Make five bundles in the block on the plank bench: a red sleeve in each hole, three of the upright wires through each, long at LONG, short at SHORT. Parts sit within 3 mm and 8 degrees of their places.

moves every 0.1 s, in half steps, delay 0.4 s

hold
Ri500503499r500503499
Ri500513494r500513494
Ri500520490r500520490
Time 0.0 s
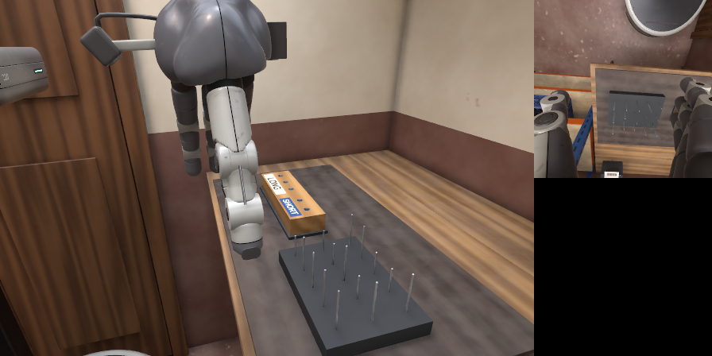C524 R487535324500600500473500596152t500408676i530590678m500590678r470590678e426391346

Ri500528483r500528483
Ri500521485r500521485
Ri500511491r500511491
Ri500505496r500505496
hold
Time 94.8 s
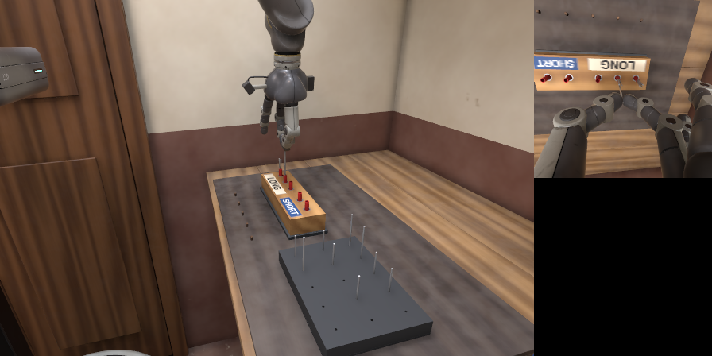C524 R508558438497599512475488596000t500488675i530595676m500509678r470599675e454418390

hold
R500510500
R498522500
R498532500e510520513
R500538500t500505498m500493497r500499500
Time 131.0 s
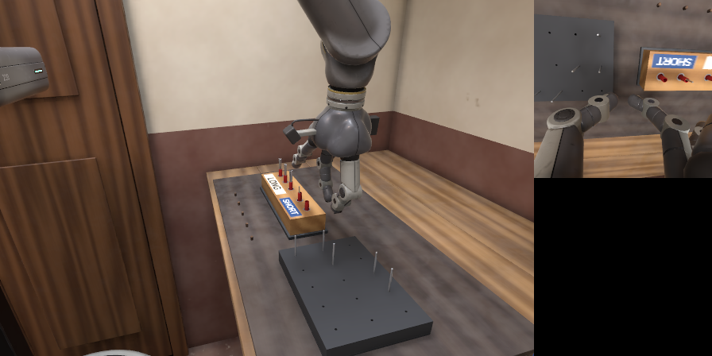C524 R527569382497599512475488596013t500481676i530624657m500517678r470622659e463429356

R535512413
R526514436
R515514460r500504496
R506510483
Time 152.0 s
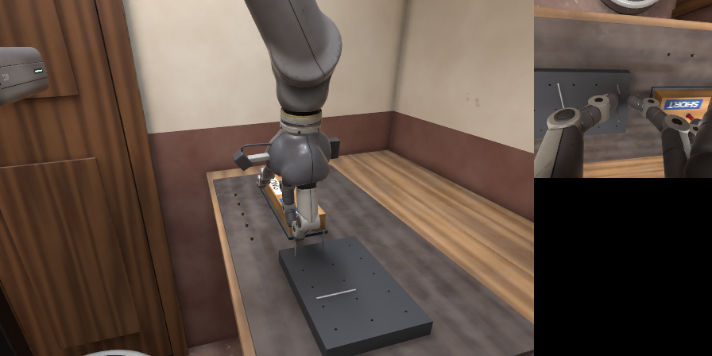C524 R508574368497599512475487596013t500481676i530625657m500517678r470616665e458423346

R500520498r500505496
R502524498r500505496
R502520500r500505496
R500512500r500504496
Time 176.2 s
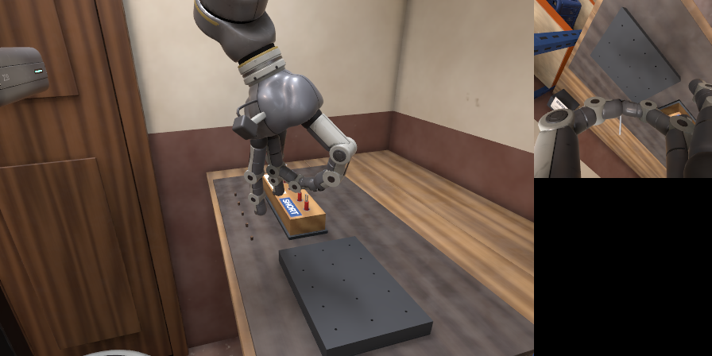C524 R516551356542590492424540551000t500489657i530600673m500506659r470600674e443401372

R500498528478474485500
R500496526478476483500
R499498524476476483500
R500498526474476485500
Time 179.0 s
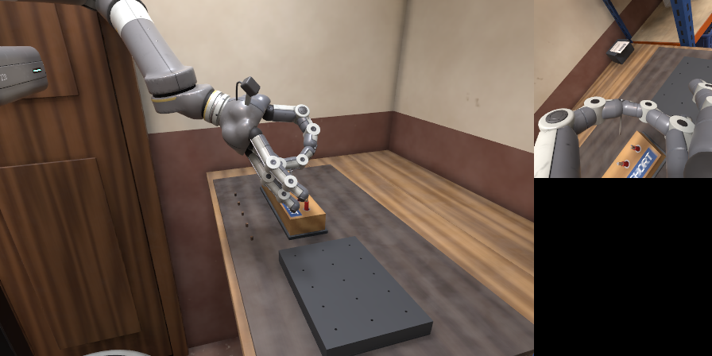C524 R518547384590539482460558429000t500489657i530600673m500506659r470600674e400467461

R499502508498500500500
R499502508498502500500
R501502506498504502500
R501500504498504502500
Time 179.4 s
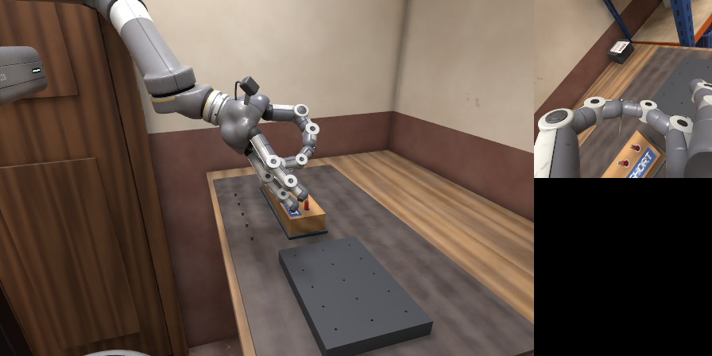C524 R518546384590539482460559429000t500489657i530601674m500506659r470600674e401466460

R500498502500506502500
R502500502501508504500
R499500506498500500500
hold
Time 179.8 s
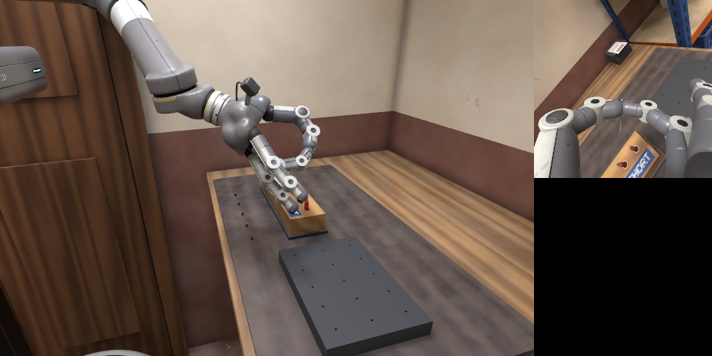C524 R518547383589540480458558430000t500489657i530600674m500506659r470600674e401466460

R501502508500500500500
hold
hold
hold
R501502508500500500500
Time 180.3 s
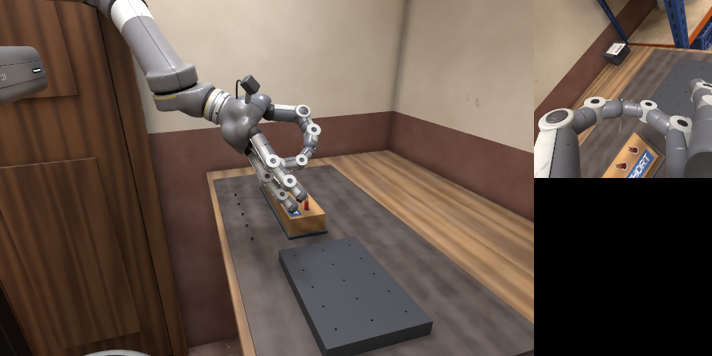C524 R518546382589541479457557430000t500489657i530600674m500506659r470600674e401465460

R505504509504500499500
R511510509510502497500e525486493
R517512508513502494500e539482487
R501500504500500500500
hold
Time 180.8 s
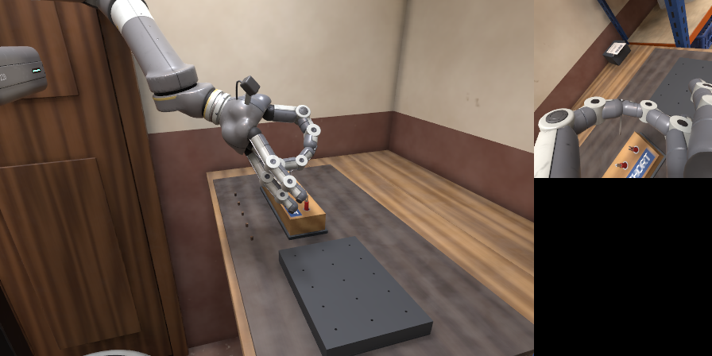C524 R518547383589541480458558431000t500489657i530600674m500506659r470600674e401465460

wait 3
R503502504
R505504505502500500500
R509508505506500497500e521492493
R515510504511502494500e535486487
R520510501517502494500e544478484
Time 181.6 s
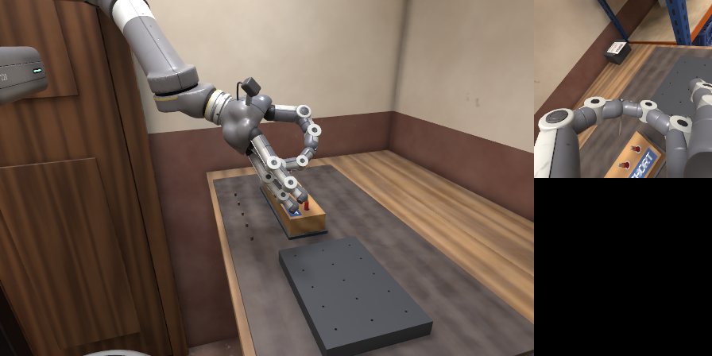C524 R518547383589541480458559432000t500489657i530600674m500506659r470600674e402465460

R526506500521504491500e557474474
R531502502525504489500e562470469
R534496499524504487500e568466463
R535490493522506483500e565466461
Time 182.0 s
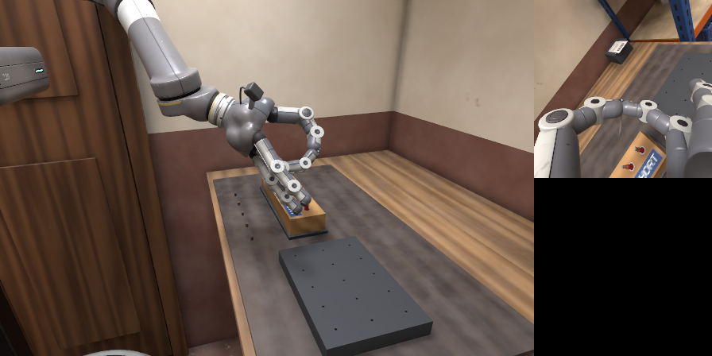C524 R520549384590540481458563435000t500489657i530600674m500506659r470600674e406463459

R533484489522508483500e561470457
R531480490520508483500m500495497e551472461
R527480490514506486500e542476466
R519484489511504488500e531482474
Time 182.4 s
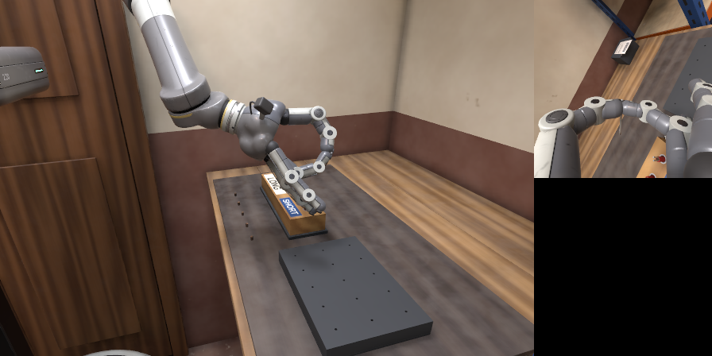C524 R527549385593535485463577449000t500489657i530600674m500506659r470600674e420457452

R511488490507502493500e518490483
R506494497503502496500e511496490
Re504498497
hold
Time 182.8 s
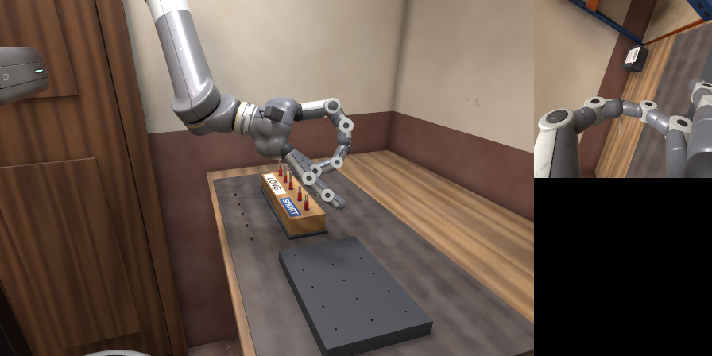C524 R534545382595525484470588463000t500489657i530600674m500506659r470600674e431451444

hold
hold
hold
R500500498
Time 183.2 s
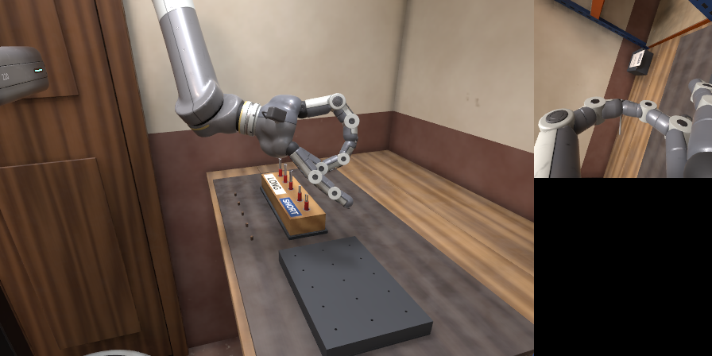C524 R536543381596522483473590466000t500489657i530600674m500506659r470600674e434449442

R501500496500502502500
R501500494500504502500
R501500492503506504500
R501500490503508504500
R502500486503510504500
R502500486503510506500
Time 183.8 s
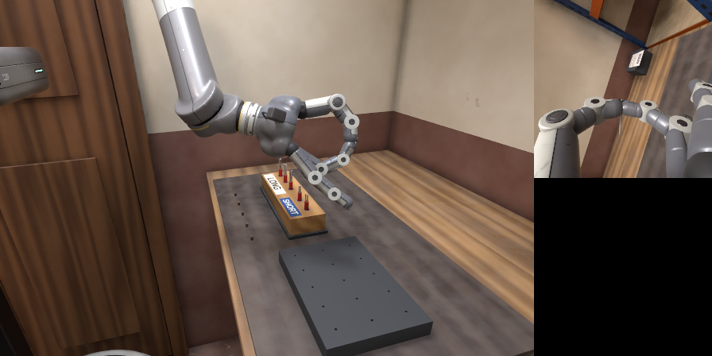C524 R536543381596523482472590466000t500489657i530600674m500506659r470600674e434449442

R502502484503512508500
R502502482505514507500
R502502482507514507500
R502502482507516509500
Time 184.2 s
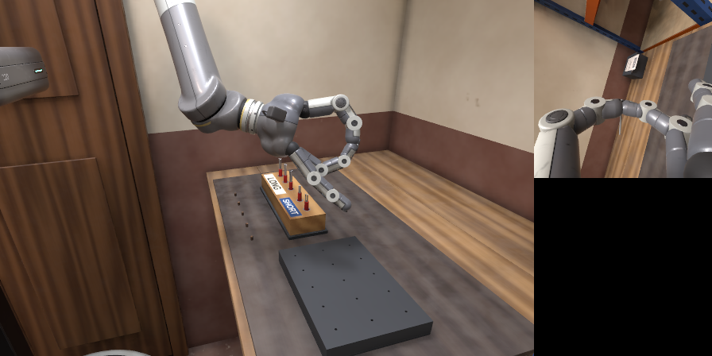C524 R536543378594525477468590470000t500489657i530600674m500506659r470600674e434447441

R502504482507518509500
R500504484507518509500
R500504484510518511500
R500504484512520511500
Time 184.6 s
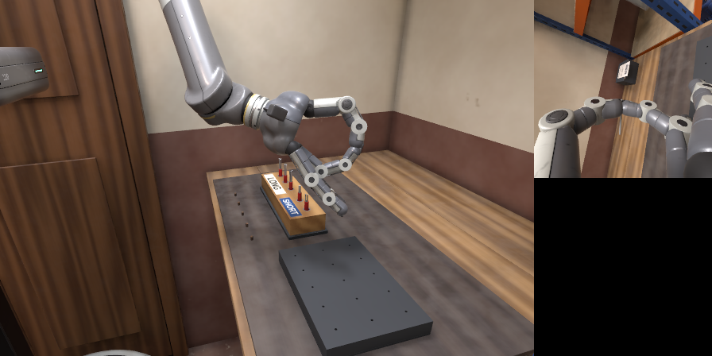C524 R536544374590531469461589476000t500489657i530600674m500506659r470600674e434443439

R498504484512520511500
R498504488512518513500e489494506
R499502490512518511500e486504514
R497504490512518511500e486510516
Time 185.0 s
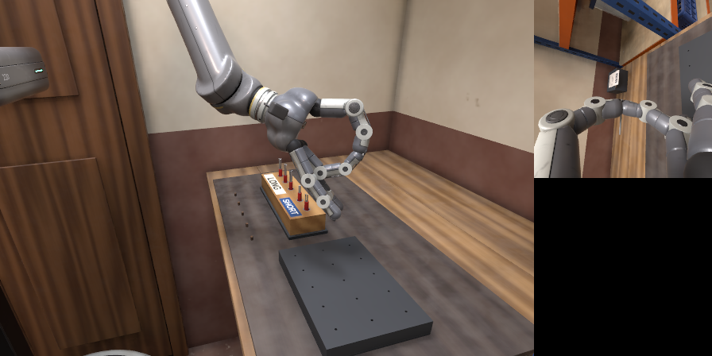C524 R536545370582540460452587488000t500489657i530600674m500506659r470600674e434439437

R497504494511516509500e485518520
R497502494511516509500
R499502494513516508500
R497502494515516508500
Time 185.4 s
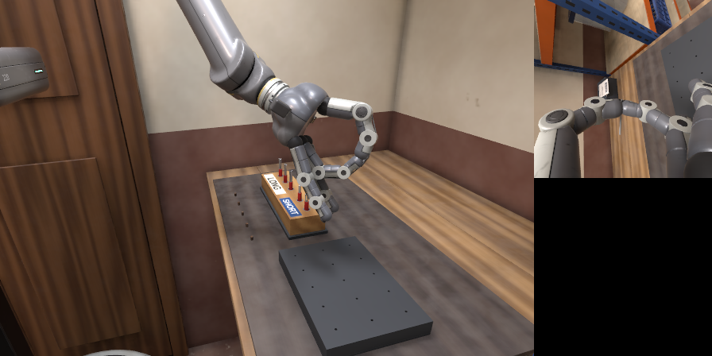C524 R536546367572550452444583503000t500489657i530600674m500506659r470600674e432438438

R497502494515516508500
R498502498517518510500e495520511
R498502498521522509500
R498500498526526511500e516496488
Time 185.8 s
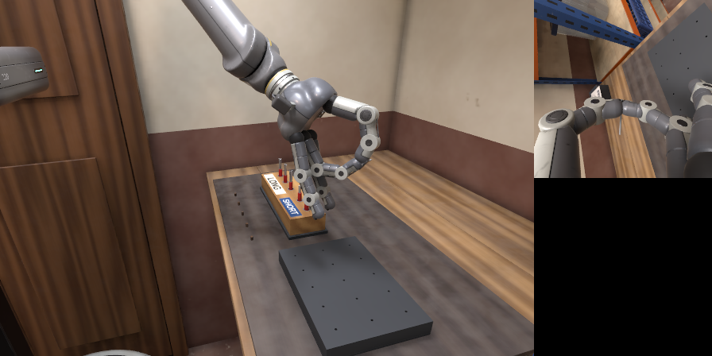C524 R535547366564558450440579516000t500489657i530600674m500506659r470600674e429442443

R496500499530528512500
R497498504536532509500
R495496511543536508500
R496490515549538507500
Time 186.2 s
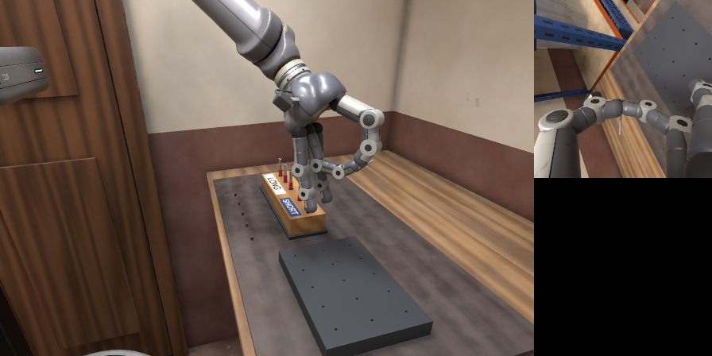C524 R534548365551570450439570537000t500489657i530600674m500506659r470600674e429446444

R498486516549534503500e536430426
R500486518542528500500e528428424
R500484518534524499500e518434427
R500484518528520498500e513438430
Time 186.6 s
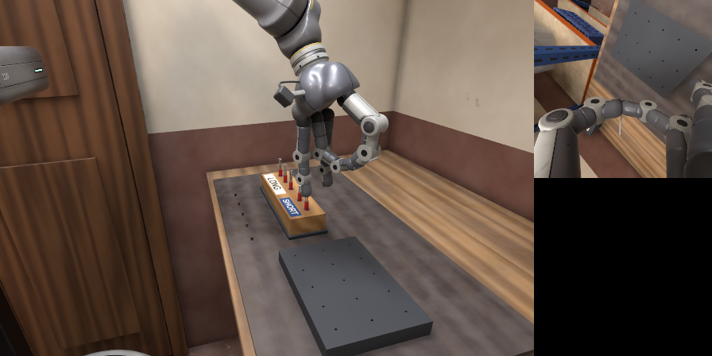C524 R532548367534586461448551568000t500489657i530600674m500506659r470600674e435440437

R500484516526516497500e507442432
R500482516524516497500e503446433
R500480518524516497500e501450433
R503478520522514495500e497452434
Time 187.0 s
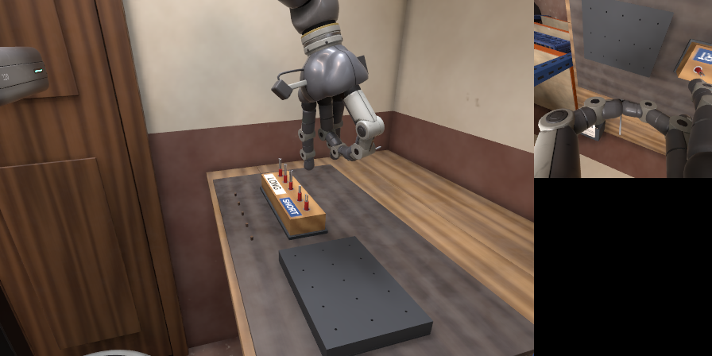C524 R532545371526595483466525591000t500489657i530600674m500506659r470600674e441425422

R503476520521512493500e493456436
R503470522521512493500e490460443
R503468524522514495500e487462447
R503464526521514493500e483466452
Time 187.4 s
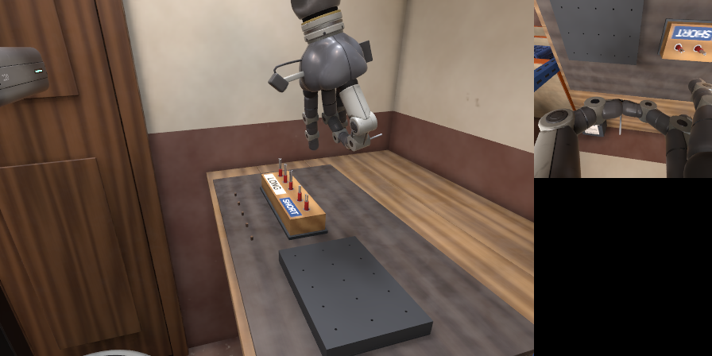C524 R532541376528596498479508597000t500489657i530600674m500506659r470600674e442413408

R503460526519512493500e479468461
R503456526517510494500e476470471
R503454526517508494500e477474477
R503456524515508494500
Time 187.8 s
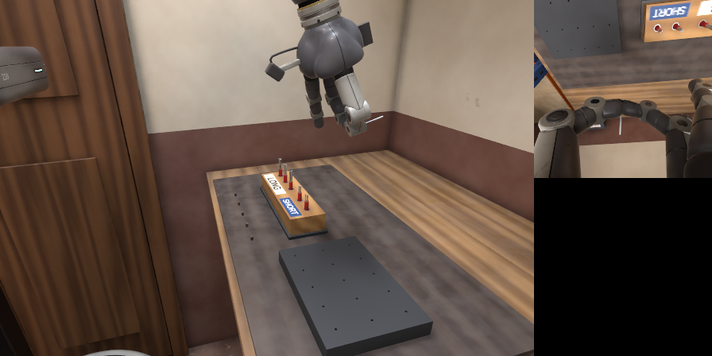C524 R533535381533594510490493599000t500489657i530600674m500506659r470600674e440404395

R503460520513506494500
R502464518509504495500
R502466516507504495500
R502472514508502497500
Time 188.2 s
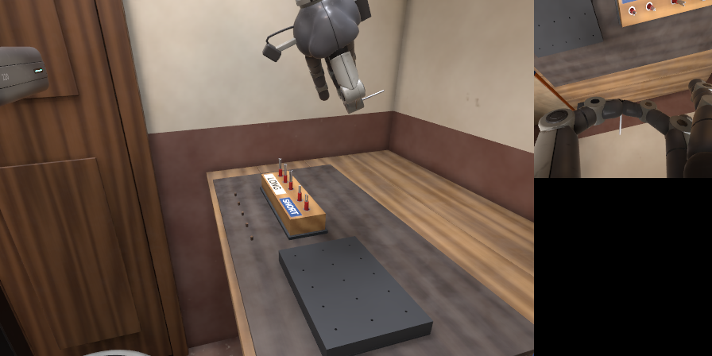C524 R534526387539590519497480598000t500489657i530600674m500506659r470600674e435398388

R501476510506502499500
R501484506
R501490504502500498500
R500494502
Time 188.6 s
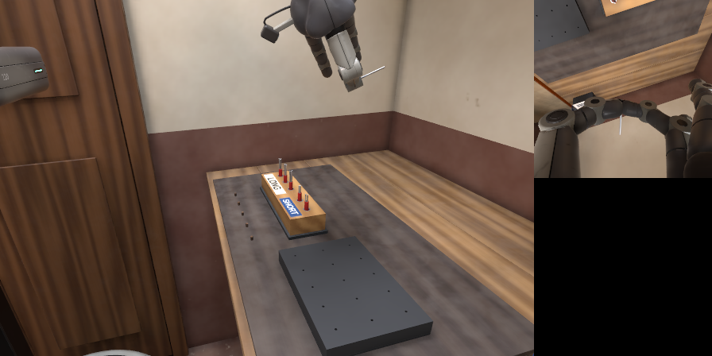C524 R535517391544587525500473596000t500489657i530600674m500506659r470600674e430393386

hold
hold
hold
R498502500
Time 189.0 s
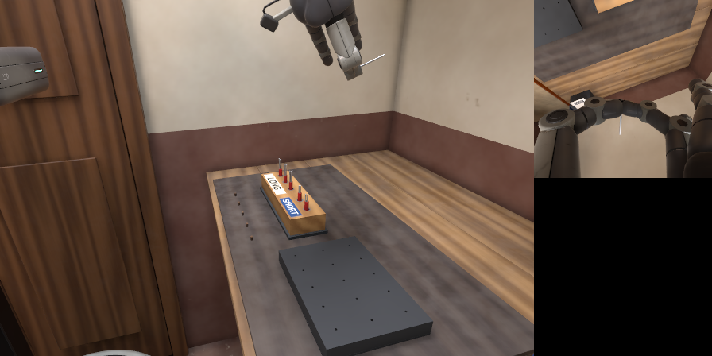C524 R535513393545585527501470595000t500489657i530600674m500506659r470600674e428392385

R496508501500502502500
R490520503501504504500
R485536508501506508500
R479546511501508510500
R474554514504510512500
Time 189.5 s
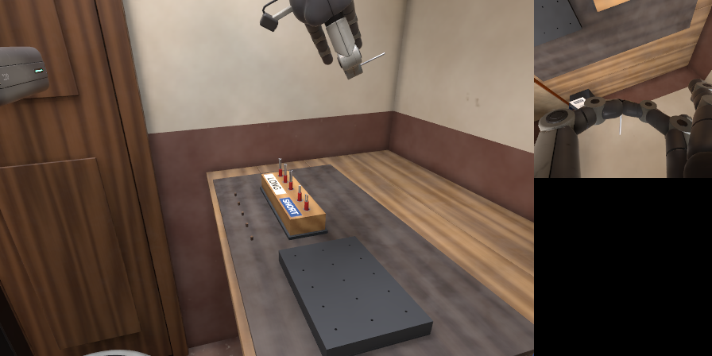C524 R535513393545585527501469595000t500489657i530600674m500506659r470600674e428392385

R468562514504512516500
R464566515505516520500
R462566519507520523500
R463562521509522525500
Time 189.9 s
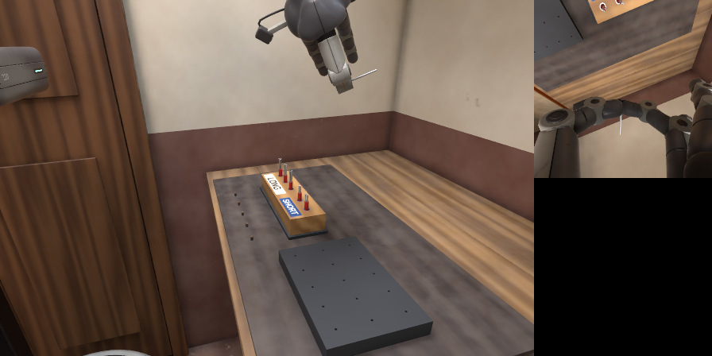C524 R532519394542587526506469595000t500489657i530600674m500506659r470600674e430394387

R463558521512524529500
R463554521517528534500
R463552525521532537500e540538499
R467548525528536541500e548540479
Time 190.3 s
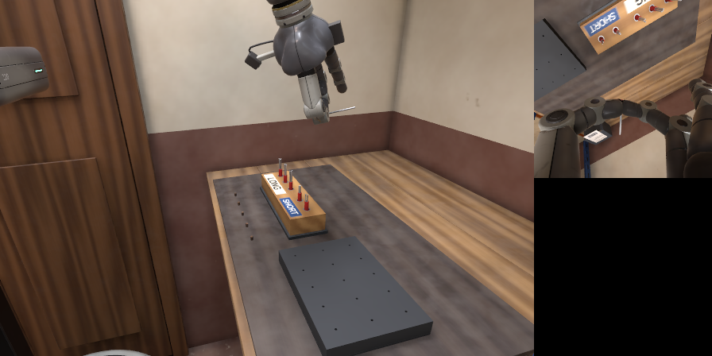C524 R523535398532592525523467592000t500489657i530600674m500506659r470600674e435399391

R471540522532540542500e552542467
R476530519536538540500e551542457
R482522517537536535500e547540447
R486518514539536531500
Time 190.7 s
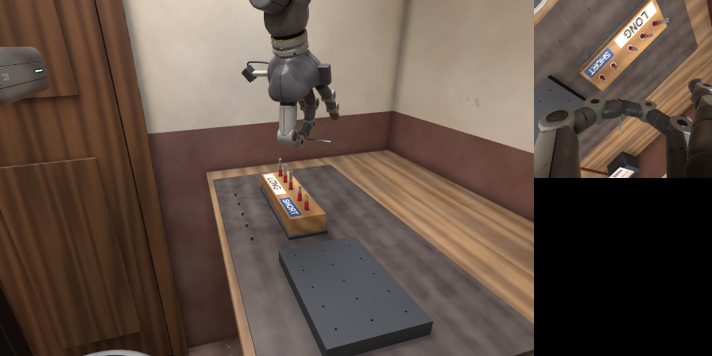C524 R514547404514594531551466579000t500489657i530600674m500506659r470600674e442407395

R491514511540538527500
R493512509542538525500
R497508508543538520500
R501506506545538516500
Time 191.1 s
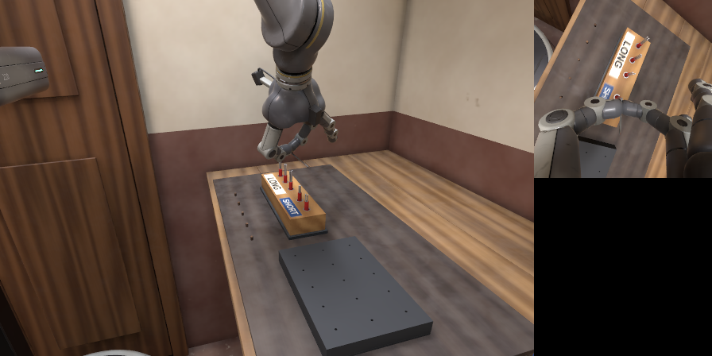C524 R508555409498585552581470551000t500489657i530600674m500506659r470600674e453416387

R502504502544540512500
R506504499543540508500e521548418
R508502497541540505500
R511500490539542503500
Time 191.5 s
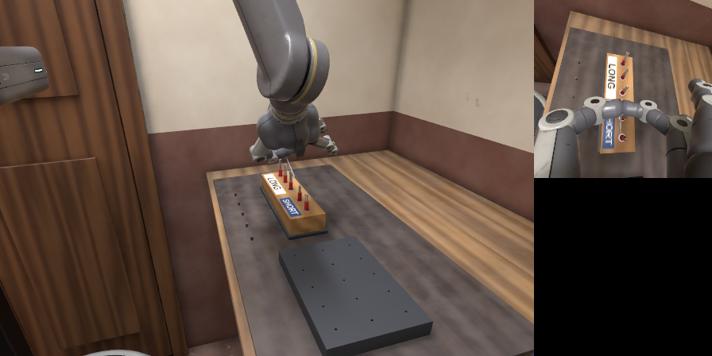C524 R507557412502566575596478517000t500489657i530600674m500506659r470600674e461424374

R512500486536542499500
R516500482532540496500
R517500478528538496500
R517500474524536495500
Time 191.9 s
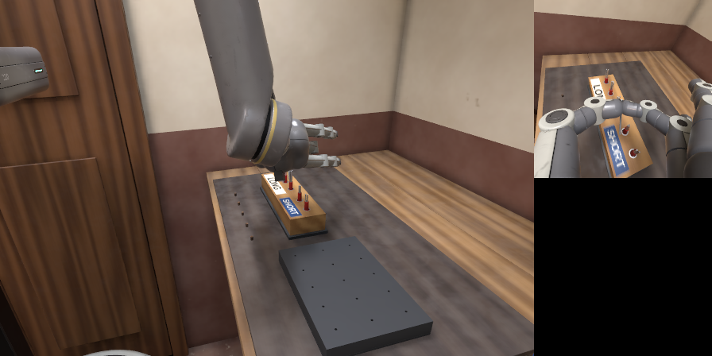C524 R508557413523540589597486481000t500489657i530600674m500506659r470600674e466435358

R517500474521534493500e496550442
R514500472517528494500
R512502472513524494500
R511502476509522495500
